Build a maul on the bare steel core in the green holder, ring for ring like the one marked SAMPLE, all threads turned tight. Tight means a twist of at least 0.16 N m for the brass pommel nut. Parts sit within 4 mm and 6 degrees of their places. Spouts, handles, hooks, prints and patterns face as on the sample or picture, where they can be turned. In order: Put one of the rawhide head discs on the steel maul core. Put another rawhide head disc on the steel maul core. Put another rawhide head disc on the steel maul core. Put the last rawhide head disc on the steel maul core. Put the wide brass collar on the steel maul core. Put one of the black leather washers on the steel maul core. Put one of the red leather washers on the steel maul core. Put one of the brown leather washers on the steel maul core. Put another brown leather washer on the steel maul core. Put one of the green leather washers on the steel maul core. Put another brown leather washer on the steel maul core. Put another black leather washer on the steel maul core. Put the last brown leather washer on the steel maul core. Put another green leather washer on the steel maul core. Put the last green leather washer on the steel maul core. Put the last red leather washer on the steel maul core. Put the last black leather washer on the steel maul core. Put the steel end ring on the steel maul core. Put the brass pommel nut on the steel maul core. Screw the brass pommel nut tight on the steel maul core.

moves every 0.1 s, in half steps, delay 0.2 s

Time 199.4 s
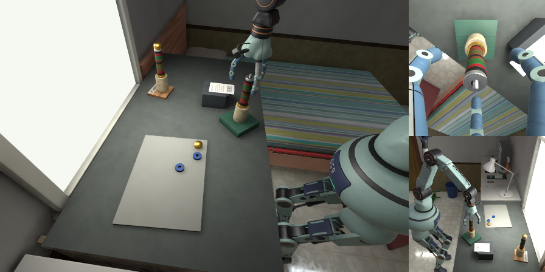C547 R544590403500600501489499599122t500430650i559534650m441533650e602480359

hold
R500480496t500505500i496498500m505498500
R501462488t500513500i490494500m510494500
R500460458500494500500m509495500
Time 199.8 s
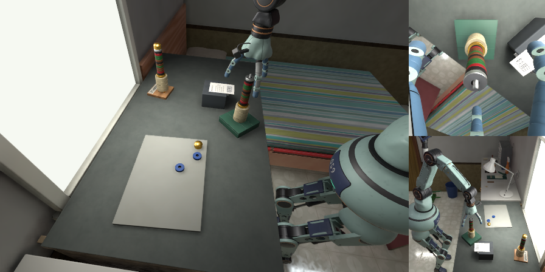C547 R544590403500600501489500599142t500418647i570541647m429541647e602480359

R496470428500488500500t500509499i492495499m508495499
R481492413500478500500t500506499i491495499m509495499
R463516417500468500500t500505500i491495500m509495500
R446538430498464500500t500505500i490494500m510494500
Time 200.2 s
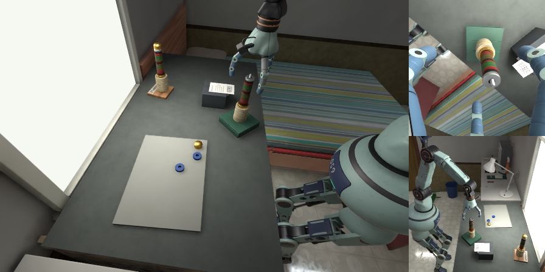C547 R543582392500600501482499598119t500432647i558534647m442534647e607476353

R435552443498462500500t500507500i490494500m510494500
R428562460498462500500t500508500i490494500m510494500
R427568470498462500500t500508500i490494500m510494500
R430570478500464500500t500508500i490494500m510494500
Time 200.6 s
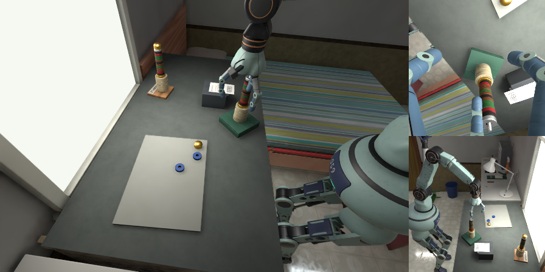C547 R531591377500600501456499590096t500440647i546527647m454527647e601479351

R430572482500464502500t500508500i490494500m510494500
R433576486498464502500t500508500i490494500m511494500
R435578488498464502500t500511500i489494500m511494500
R441580487500464502500t500512500i495497500m505497500
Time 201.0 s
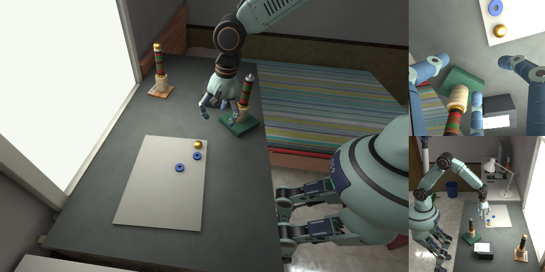C547 R516607372501600500433500574071t500450647i535520647m465520647e584489353

R447578489500466502500t500512500i495497500m505497500
R461566489500472502500t500512500i497498500
R477548490500480502500t500502499i495497499m505497499
R490526495500490502500t500505498i490494497m510494497
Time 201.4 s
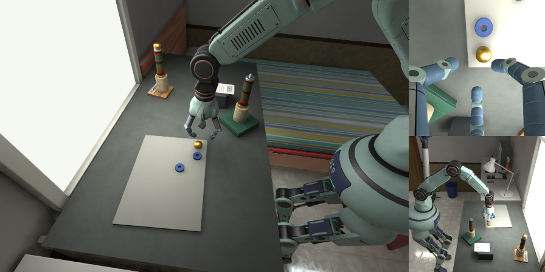C547 R504624369501600500416501554049t500464647i527515647m473515647e570504354

Rt500503499i498499499m502499499
Rt500508499i494497498m506497498
R500500500500500500500t500501501i505503501m495503501
R500500500t500500501
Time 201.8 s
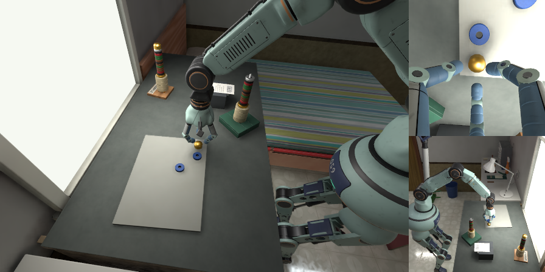C547 R501629368500600500412500548035t500471645i520512645m480512645e566509354

R500504500i505503502m495503502
R500520500
R498538500
R498542502
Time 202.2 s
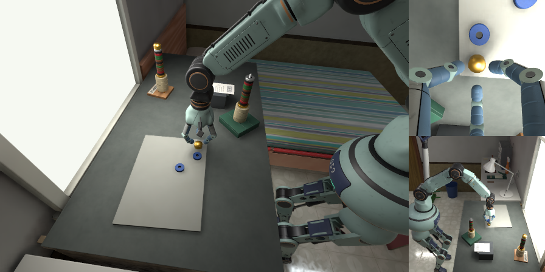C547 R501630368500600500412500548040t500472646i524514646m476514646e565509354

R500532502
R502518500
hold
hold
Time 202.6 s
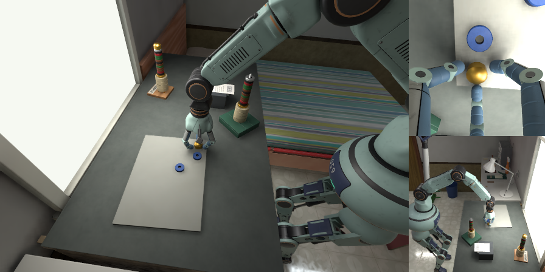C547 R501638368500600500412500548041t500472646i525514647m475514647e563514354

Rt500504500i495497500m505497500
hold
Rt500504501i495497500m505497500
Rt500504501i495497500m505497500
Rt500505500i495497500m505497500
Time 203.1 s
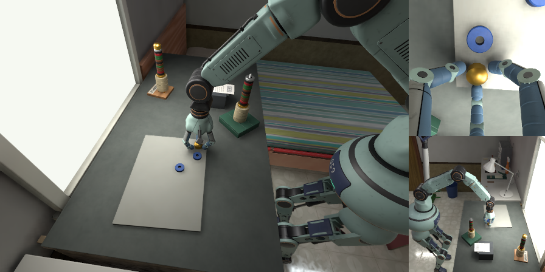C547 R501638368500600500412500548035t500475646i522513647m478513647e562514354

Rt500506500i499499500m501500500
Rt500504499i495498498m505497498
Rt500508496i489494494m511493494
Rt500512493i483490490m517489490
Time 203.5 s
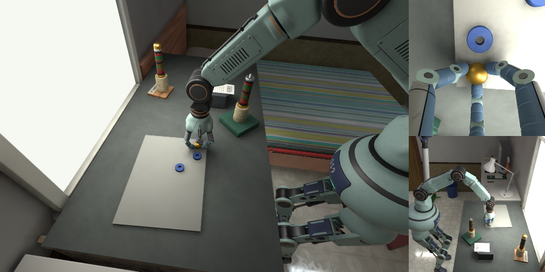C547 R501638368500600500412500548028t500479648i519511648m481512648e562514354

Rt500513493i482489490m518489490
Ri483490491m518490491
hold
hold
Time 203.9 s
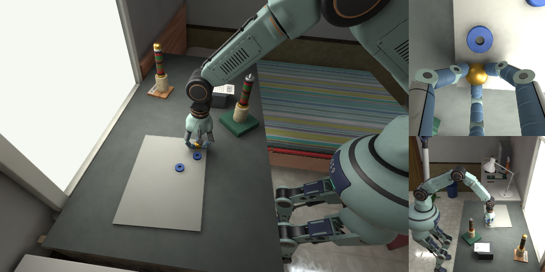C547 R501638368500600500412500548025t500479646i518510646m482510646e562515354

R500478502
R502458502500498500500
R506452503500486500500
R508456505500472500500
R509458507500464500500
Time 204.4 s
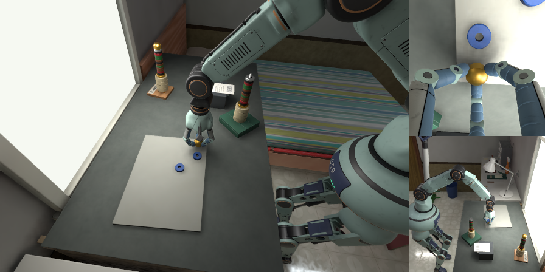C547 R501633368500600500412500547025t500479646i518510646m482510647e564512354

R511460509500462500500
R513464509500462500500
R513464511500462500500
R513464511500462498500
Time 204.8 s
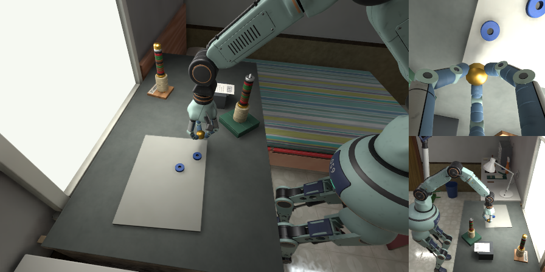C547 R503624370500600500403500524025t500479646i518510646m482510647e569505354

R515464511500462498500
R515466511500464500500
R515466513500462500500
R515466513500462500500
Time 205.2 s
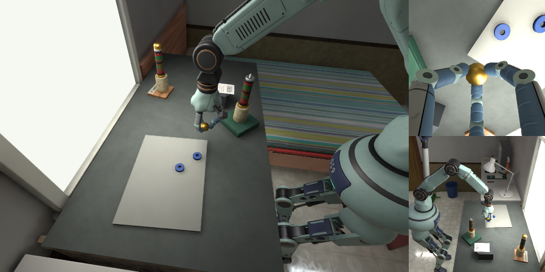C547 R506616372500600500400500495025t500479646i518510646m482510647e573500355

R517466513500462500500
R517468513500464500500
R517468515502464500500
R519468514502462500500
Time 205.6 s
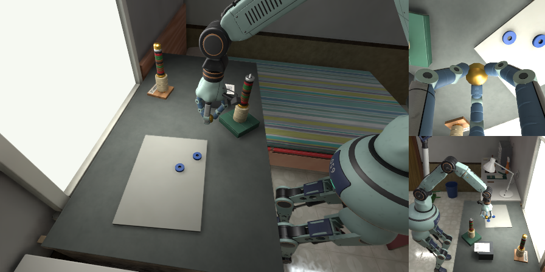C547 R510609375500600500406499467025t500479646i518510646m482510647e578495355

R519466514500462500500
R519468514500462498500
R519468516500462498500
R519470516500462500500t500513495i483491492m518491491
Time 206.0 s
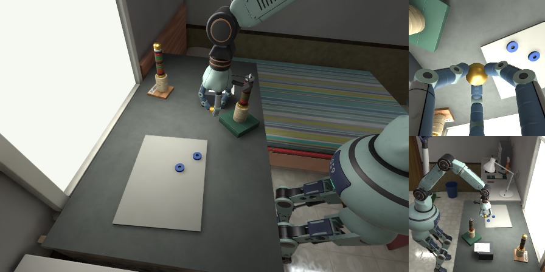C547 R514602378499600500419499441025t500479646i518510646m482510647e583491355

R519470514500462500500
R521470514500464500500
R519470516500464500500
R521472516500462500500
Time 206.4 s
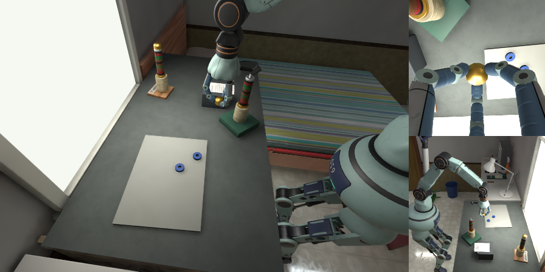C547 R518595381500600500440500420025t500480646i518510647m482511647e588487355

R522472518500462500500
R524472518500462500500
R524474518502462500500
R524476518502464498500
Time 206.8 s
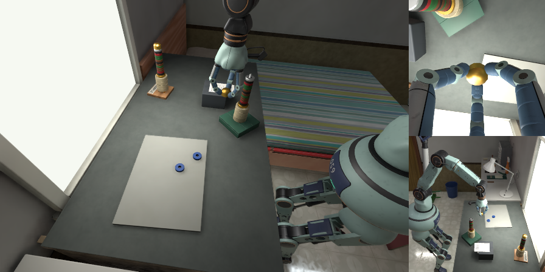C547 R523589385500600500465499407025t500480646i518510647m482511647e593484355

R524476518500464498500
R524476520500462500500i482491491
R526478522500462500500
R528478522500462500500
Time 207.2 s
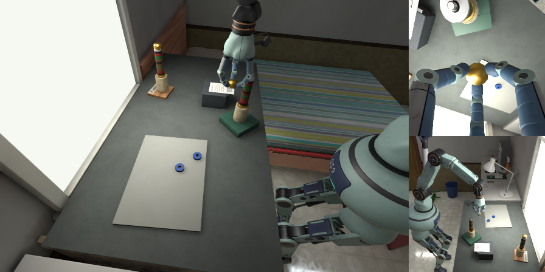C547 R528583389500600500493500400025t500480646i518510647m482511647e597481355

R528482522500464500500
R528484522500462500500
R528486522500462500500
R528490522502464500500
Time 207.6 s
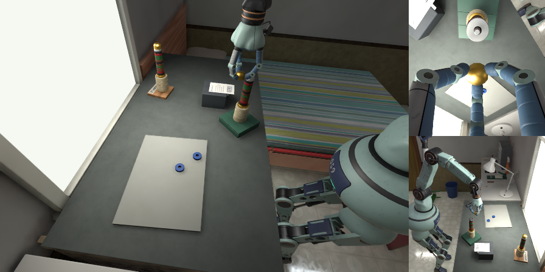C547 R534579394500600500521500402025t500480646i518511647m482511647e602479355

R530492524502464500500
R530496524500462500500
R528500524500464498500
R517500515500478498500
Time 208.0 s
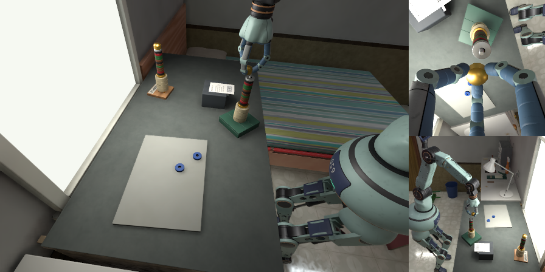C547 R540576400500600500548500412025t500480646i518511647m482511647e605477355

R506498503500494500500
hold
hold
R498502500
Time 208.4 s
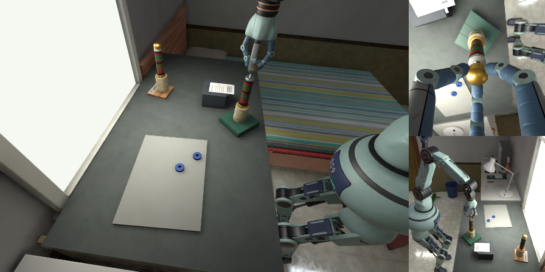C547 R544576403500600500562500422025t500480646i518511647m482511647e607477356

R500506500
R500508500
R502510500
R502510500t500512495i481492491
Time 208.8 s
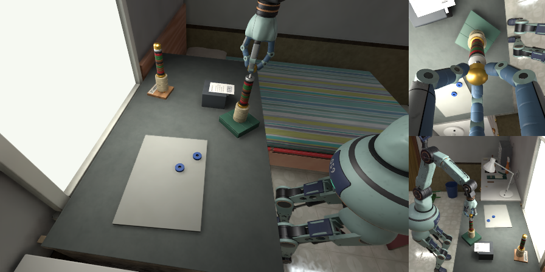C547 R544577403500600500562500422025t500480646i518511647m482511647e607477356

R500510500
R500510500
R500510500
R500508500
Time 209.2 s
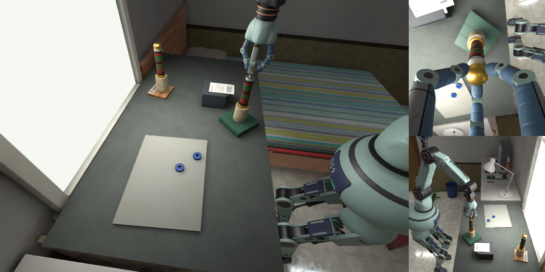C547 R544579403500600500562500422025t500480646i518511647m482511647e606477356

R500504500
R500504500
R500504500
hold
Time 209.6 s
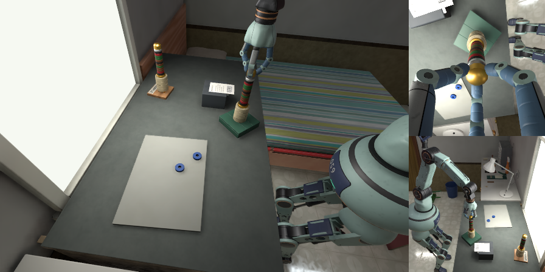C547 R544581403500600500562500422025t500480646i517511647m482511647e605478357

R500502500
R500504500
R500500500
hold
R500500500
Ri483491491
hold
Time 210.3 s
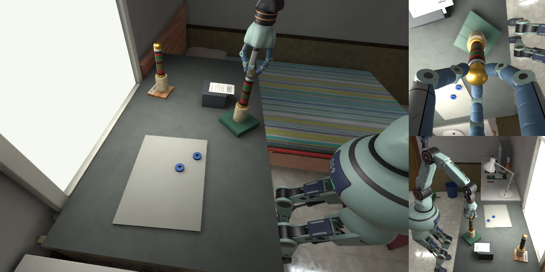C547 R544582403500600500562500422025t500480646i517511647m482511647e605478357

hold
R500500500500546500500
R500500500500592500500
R500500500500606500500
R500500500500608500500
R500500498500608500500
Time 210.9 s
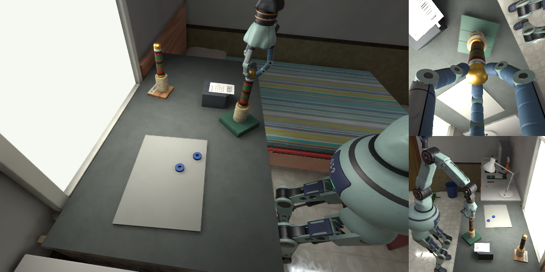C547 R544582403500600500522500402025t500480646i518510647m482511647e605478357

R500500498500610500500
R500500500500608500500
R500500500500610500500
R500500500498608500500
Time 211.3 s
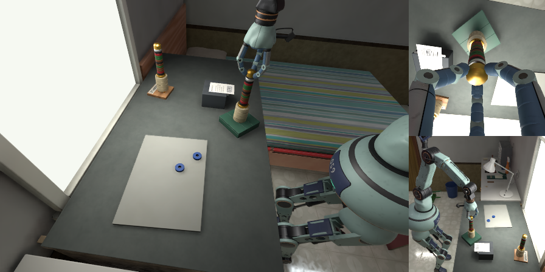C547 R544582403500600500444500417025t500480646i518510647m482511647e605478357

R500500500498610500500
R500500500500610498500
R500500500500610498500
R500500500500610500500
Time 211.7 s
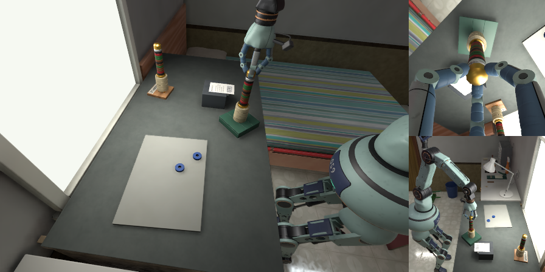C547 R544582403500600500401500485025t500480646i518510647m482511647e605478357

R500500500500610500500
R500500500500608500500
R500500500500608500500
R500500500500608500500
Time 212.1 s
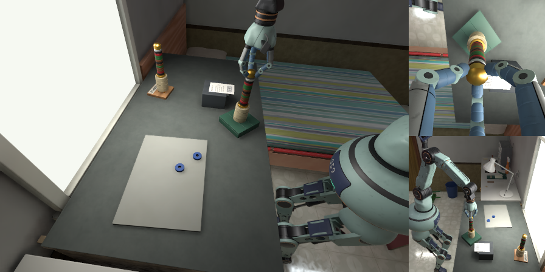C547 R544582403501600500423500563025t500480646i518510647m482511647e605478357

R500500500500610500500
R500500500500610500500
R500500500500608500500
R500500500500610500500
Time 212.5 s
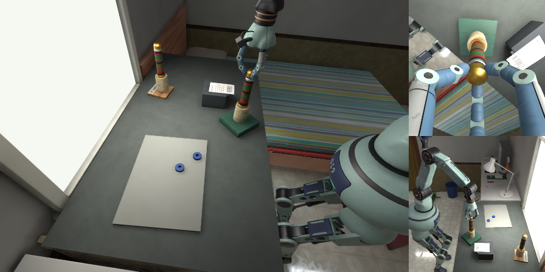C547 R544582403501600500493500600025t500480646i518510647m482511647e605478357

R500500500500610500500
R502500500500610500500
R502500500500608500500
R500500500500608500500
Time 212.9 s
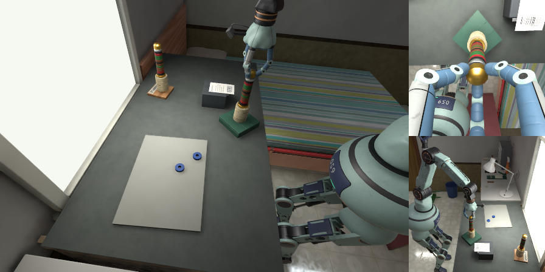C547 R544582403500600500569500572025t500480646i518510647m482511647e605478357

R500500500500610500500
R500500500500610500500i481493491
R500500500500602500500
R500500500500562500500
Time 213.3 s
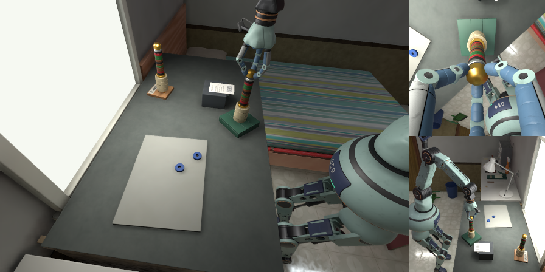C547 R544582403500600500600500497025t500480646i518510647m482511647e605478357

hold
R500500500500504500500
hold
hold
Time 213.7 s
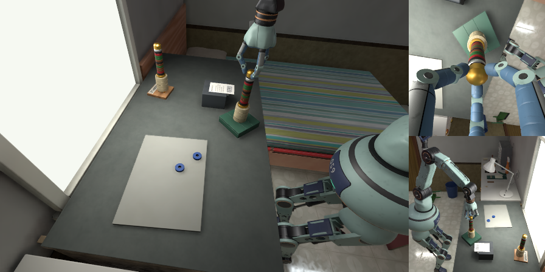C547 R544582403500600500592500460025t500480646i518511647m482511647e605478357

Rt500509496i486494493m514493493
Rt500503499i495498498m505497498
Rt500499500i501501500m499501500
Rt500497500i502502500m497502500
Rt500495500i504502500m496502500
Rt500493500i506503500m494503500
Rt500495500i505502500m496502500
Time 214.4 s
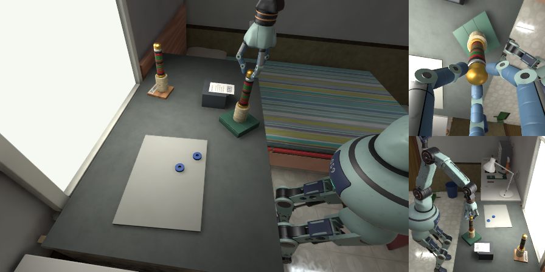C547 R544582403500600500592500460031t500477647i520512647m480512647e605478357

Ri503501500
R500500500500492500500
R500500500500454500500
R500500500500414500500
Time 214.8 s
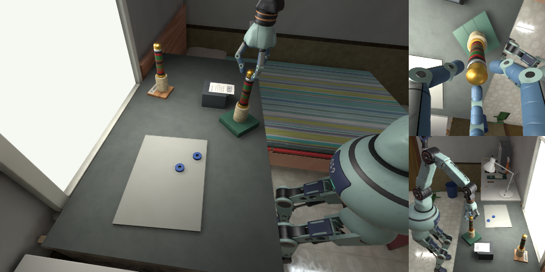C547 R544582403500600500592500461041t500471647i525514647m476514647e605478357

R500500500500396500500
R500500500500390500500
R500500500500390502500
R500500500500390502500
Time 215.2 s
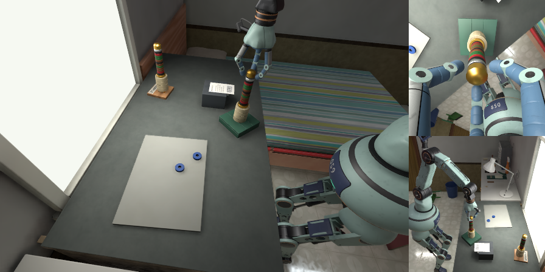C547 R544582403500600500597500524041t500471647i525514647m475514647e605478357

R500500500500392500500
R500500500500392500500
R500500500500392500500
R500500500500392500500
